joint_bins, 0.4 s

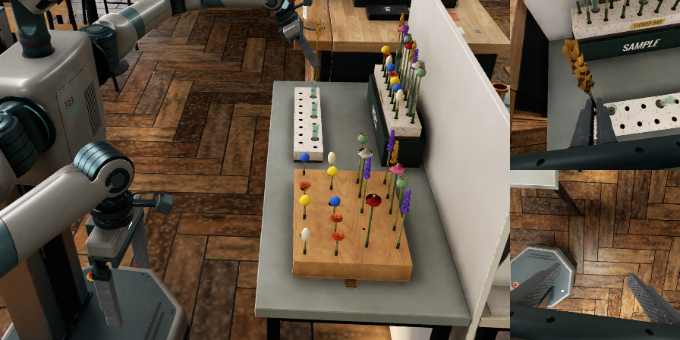R joints 103 83 -83 133 -74 104 -128, 377 -422 187, 0 0 -100, 0 -100 0, 128. L joints 86 84 -81 92 82 -64 15, 624 655 142, 52 4 -85, 9 -100 1, 6. Torso joints 585. Base. Camera 715 -1048 926, -14 80 -58, 99 16 -1

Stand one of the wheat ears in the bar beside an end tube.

128 128 128 128 128 128 128 255 122 128 126 127 127 136 128 14 128 128 128 128
